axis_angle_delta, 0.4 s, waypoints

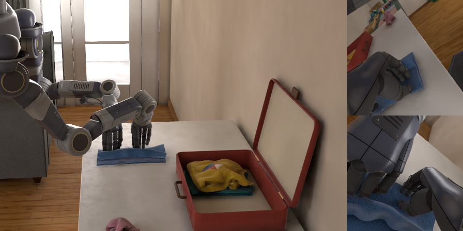R 468 146 21, -5 -7 -100, 4 100 -7, 14, tips 15 32 124, 21 61 125, 4 61 125, -12 62 121, -27 64 109. L 356 142 20, -5 -18 -98, -4 98 -18, 13, tips 15 -33 124, 21 -61 126, 4 -62 125, -13 -62 122, -28 -64 109. Base. Camera 349 -1740 858, 13 93 -35, 99 -13 2

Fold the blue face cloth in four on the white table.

right position: -0.1 -0.2 -0.2; rotation: -0.64 0.74 0.22 0.2; gripper: 2.8; thumb: 0.0 -0.8 0.0; index: 0.0 0.9 0.1; middle: 0.0 0.9 0.1; ring: 0.0 0.6 0.0; little: 0.0 0.4 0.0
left position: 0.0 -0.2 -0.3; rotation: 0.98 0.13 -0.15 0.9; gripper: 2.7; thumb: -0.1 1.0 0.1; index: -0.1 -0.7 -0.1; middle: 0.0 -0.6 0.0; ring: 0.0 -0.4 0.0; little: 0.0 -0.4 0.0
base: 0.0 0.0 0.0
